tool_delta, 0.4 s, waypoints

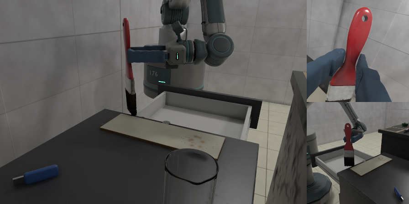R -63 113 664, -100 5 -6, -6 -3 100, 27. Camera 293, 1 36 93, 100 -3 0

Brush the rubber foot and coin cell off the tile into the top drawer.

R498500499500500500485
